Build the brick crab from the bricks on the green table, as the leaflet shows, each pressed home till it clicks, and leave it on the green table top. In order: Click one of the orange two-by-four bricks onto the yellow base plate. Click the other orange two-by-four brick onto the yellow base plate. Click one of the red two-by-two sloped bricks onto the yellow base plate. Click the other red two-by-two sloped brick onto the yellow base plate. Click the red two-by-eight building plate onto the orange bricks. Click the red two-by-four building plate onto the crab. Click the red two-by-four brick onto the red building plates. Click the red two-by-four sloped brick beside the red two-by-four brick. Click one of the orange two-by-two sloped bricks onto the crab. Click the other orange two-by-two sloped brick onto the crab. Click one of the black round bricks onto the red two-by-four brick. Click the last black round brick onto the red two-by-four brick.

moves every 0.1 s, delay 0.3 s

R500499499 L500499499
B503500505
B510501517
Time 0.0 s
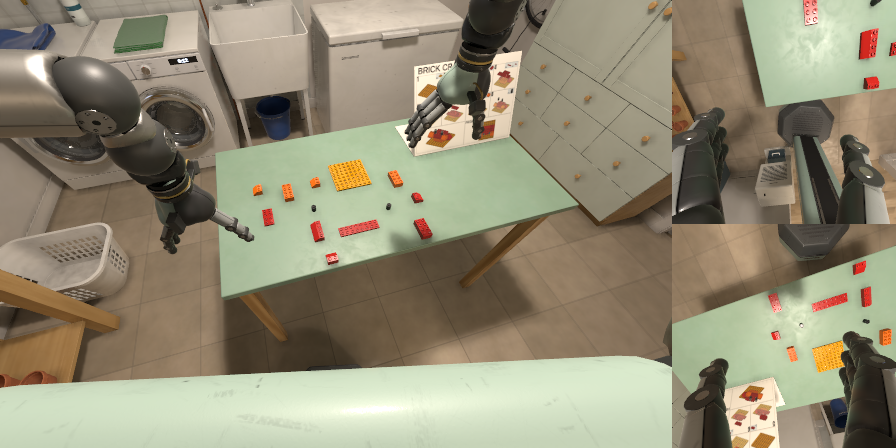C556 R560596376500600500400500495126t500425645i523574647m500574647r477574647e591508309 L435618320500600499600500505126t500576645i523426647m500426647r477426647e377521284

R500500499 B519502532
B528503547
B535504558
B540504566
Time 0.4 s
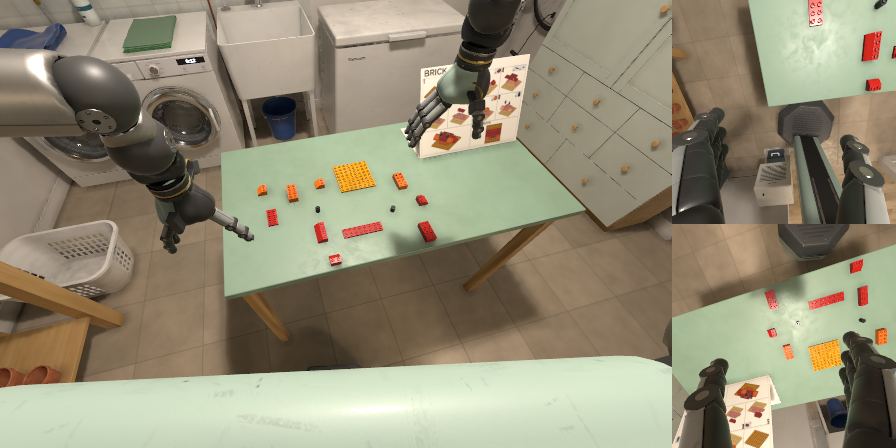C556 R560595376500600500400500496126t500425645i523574647m500574647r477574647e592508308 L435618321500600500600500505126t500576645i523426647m500426647r477426647e377521286

B541505568
B541505569
B536504561
B531504553
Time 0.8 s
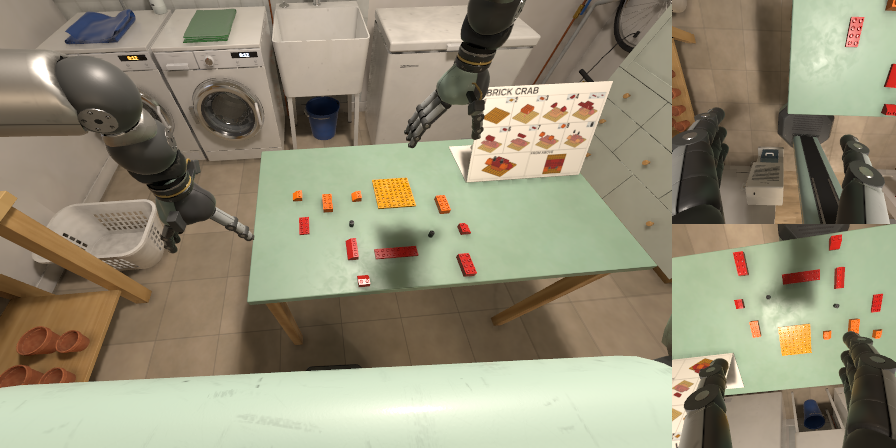C556 R560596376500600499400500495126t500425645i523574647m500574647r477574647e593508304 L435619320500600499600500505126t500576645i523426647m500426647r477426647e379521284

B523503540
B514501525
hold
hold
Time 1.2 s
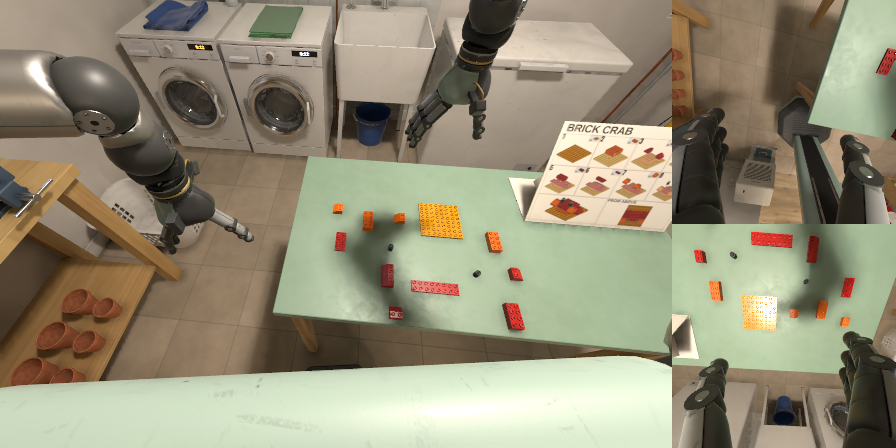C556 R560596375500600499400500496126t500425645i523574647m500574647r477574647e594508305 L435618319500600499600500505126t500576645i523426647m500426647r477426647e378521283

B500500500
Ri500503499r500503499
Ri500512495r500512495
Ri500518491r500518491
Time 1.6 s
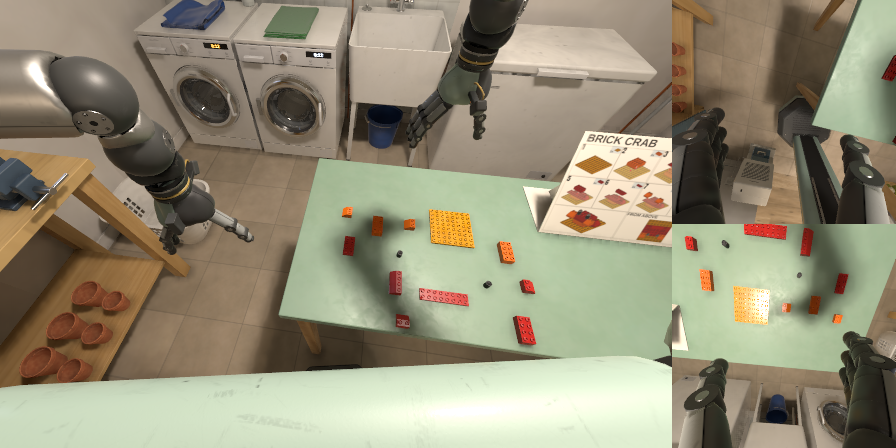C556 R560595375500600500400500496126t500425645i523574647m500574647r477574647e592508308 L435618319500600500600500505126t500576645i523426647m500426647r477426647e377521283

Ri500518490r500518490
Ri500518487r500518487
Ri500513490r500513490
Rr500508494
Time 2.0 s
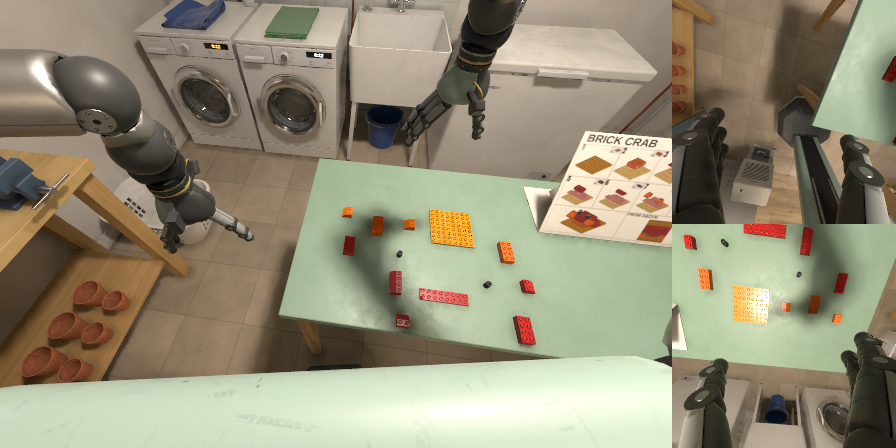C556 R560596375500600499400500495126t500425645i523587641m500574647r477587641e592508308 L435619320500600499600500505126t500576645i523426647m500426647r477426647e377521283

Rr500504496
Rt500501500
R497500498500498500500t500504500m500496500r500501499
R495501496500496500500t500508500m500493500
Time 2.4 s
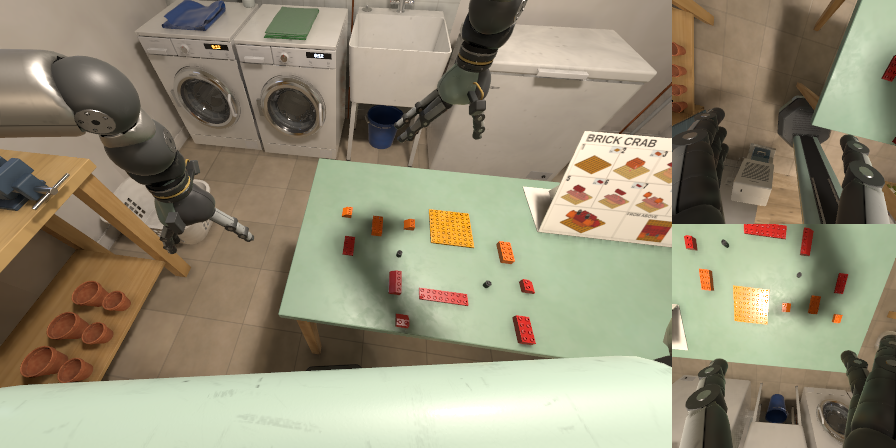C556 R560596376500600500400500496126t500424645i523602630m500574647r477601630e591508309 L435618320500600499600500505126t500576645i523426647m500426647r477426647e377521284

R492504495500493500500t500510500m500490500
R489507494500490500500t500511500m500490500
R487512494500488500500t500509500m500489500
R486516494500487500500t500508500m500489500
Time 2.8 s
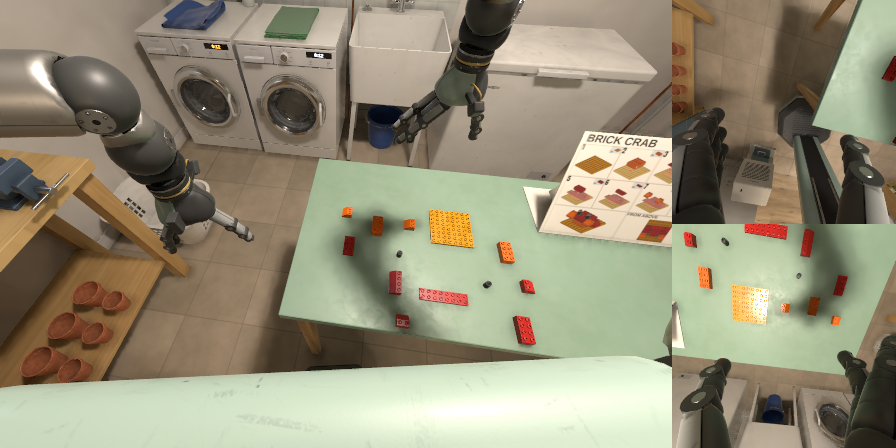C556 R559596375500600499400500491120t500430645i523603629m500568647r477603629e591508309 L435618320500600499600500505126t500576645i523426647m500426647r477426647e377521283

R487519493500487500500t500506499m500489499
R487520493501487500500t500506499m500489499
R488521494501487500500t500506500m500489500
R489521494500487501500t500507500m500489500e498515509
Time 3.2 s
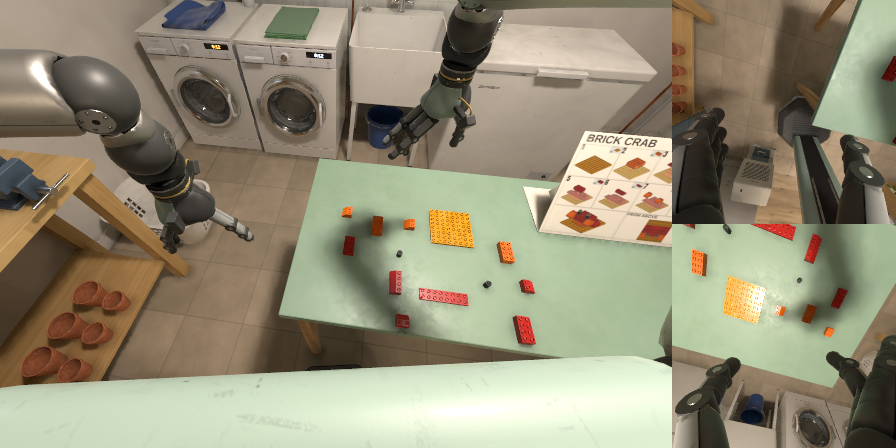C556 R553603373500600499404500473097t500440646i523603629m500555647r477602629e590509310 L435618320500600499600500505126t500576645i523426647m500426647r477426647e377521283

R490522494500487501500t500508500m500489500e498517509
R490523495500487500500t500509500m500488500
R490522495500487500500t500509500m500495500
R491523495500487500500t500509500m500495500e498519509
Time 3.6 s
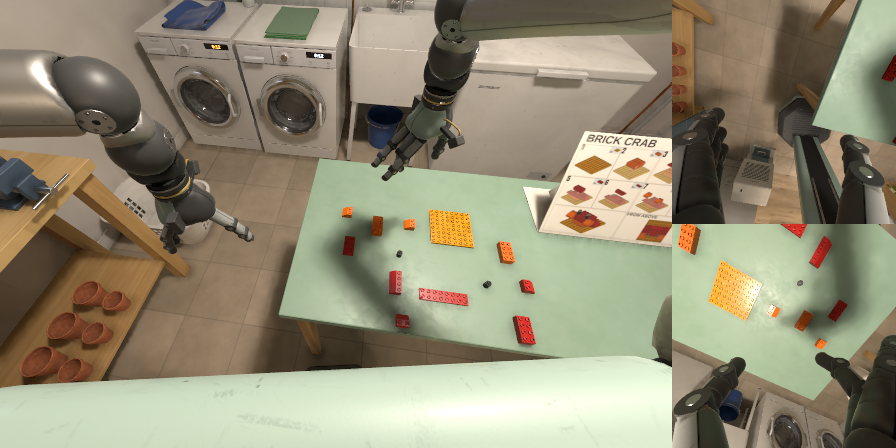C556 R548612371500600499411500455078t500447645i523603629m500542646r477602629e589514313 L435618320500600499600500505126t500576645i523426647m500426647r477426647e377521284

R492522495501488501500t500509500m500497500e499520509
R493523496501488501500t500509500e496516508
R493523496500487500500t500510500m500498500
R493524496500487500500t500504499m500492499r500499501
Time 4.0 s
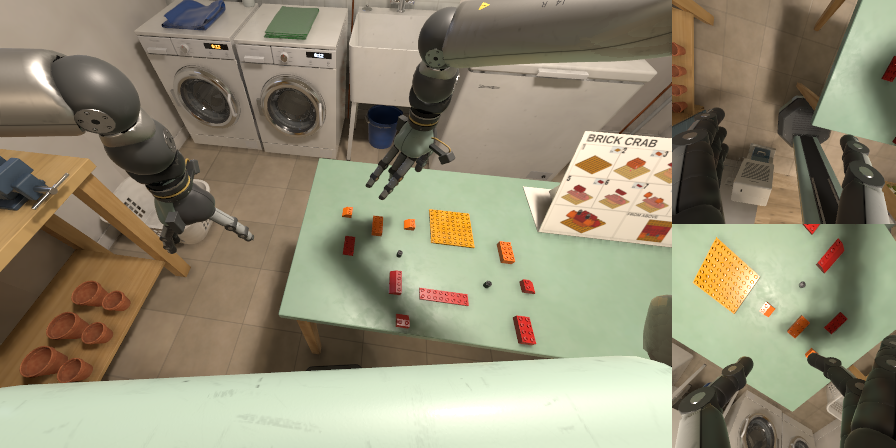C556 R544622369500600499421500438060t500456645i523603629m500534646r477602629e588520316 L435618320500600499600500505126t500576645i523426647m500426647r477426647e377521283

R493523496501487500500t500500499m500499500r500501500e497520507
R493523496501487500500t500502500e496521507
R495524496500487501500t500503500
R495524497500487501500
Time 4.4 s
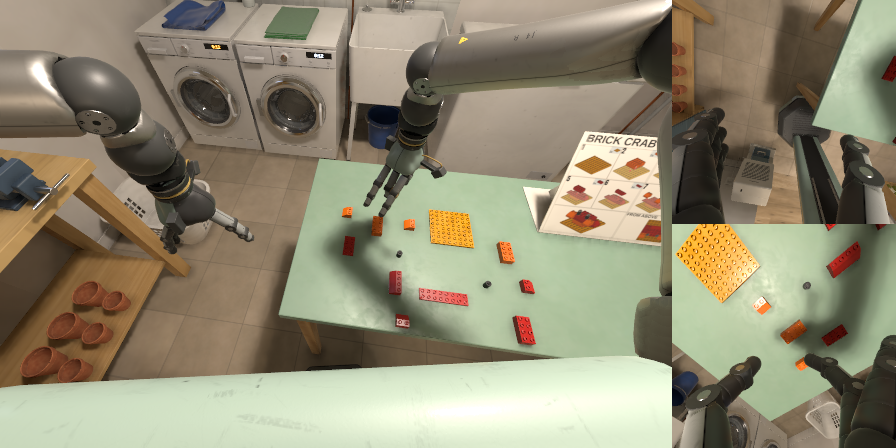C556 R540633368500600500435500424047t500464645i523603629m500529646r477602629e586526319 L435619320500600499600500505126t500576645i523426647m500426647r477426647e377521283

R495524497500487500500
R496524497500487500500e496521505
R497524497501488500500e498523504
R498525498501488500500e495519504
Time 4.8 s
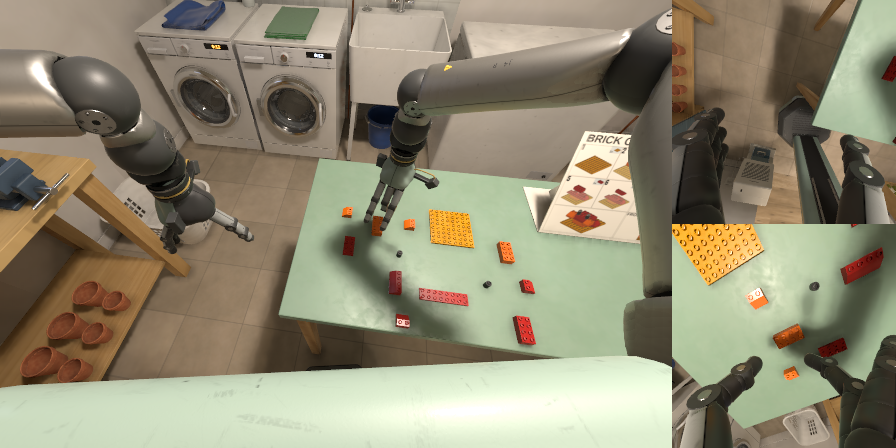C556 R537644366500600500451499413047t500466645i523603629m500531646r477602630e585533321 L435618320500600499600500505126t500576645i523426647m500426647r477426647e377521283

R498523498500487500500e492513504
R499521499500487501500e490510504
R500519498500489500500e493512503
R500514499501491500500e497512502
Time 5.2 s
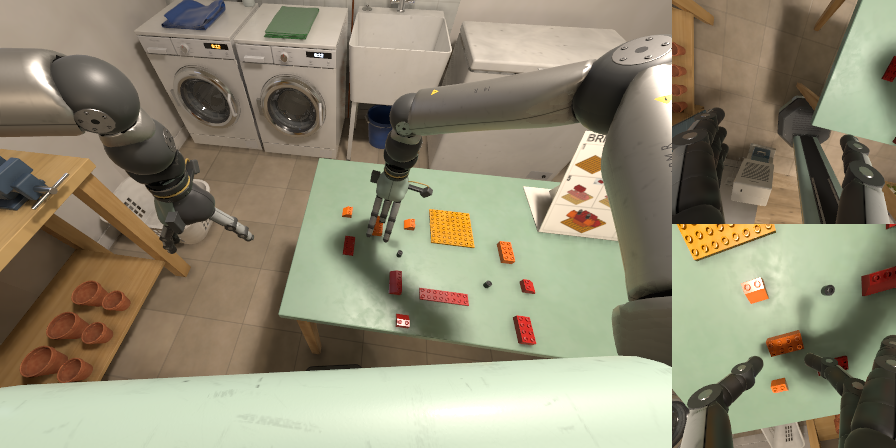C556 R536655366500600500469500405046t500467645i523603629m500531646r477602630e583541323 L435618320500600499600500505126t500576645i523426647m500426647r477426647e377521283

R500510498500494500500e499514501
R500504500500496501500e501509501
Re501507501
hold
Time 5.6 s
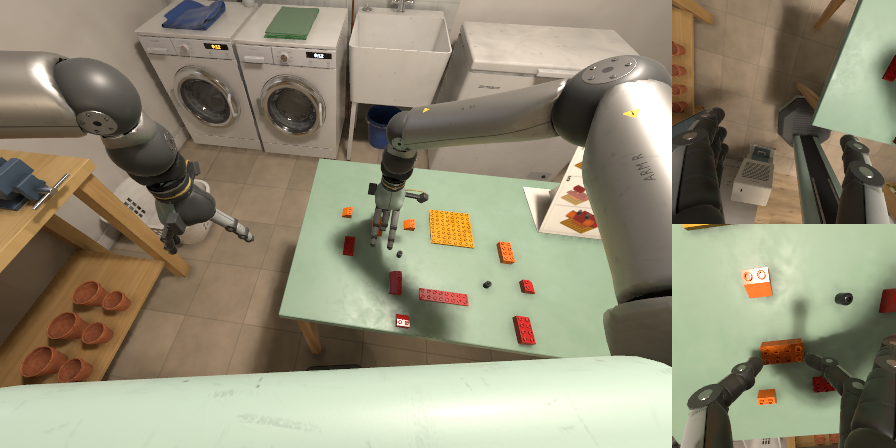C556 R536663366500600500484500401046t500467645i523603629m500531646r477602630e580546324 L435619320500600499600500505126t500576645i523426647m500426647r477426647e377521283

hold
hold
hold
hold
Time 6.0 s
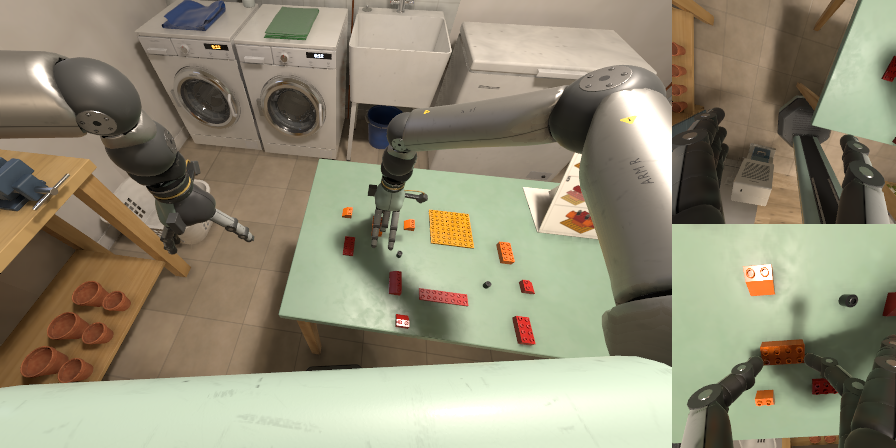C556 R536664366499600499486499401046t500467645i523603629m500531646r477602630e581549324 L435619320500600499600500505126t500576645i523426647m500426647r477426647e377521284

hold
R501499498
hold
hold
R501499499
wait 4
R497501499501500499500
R494504500
R493508500
R494510500500501500500
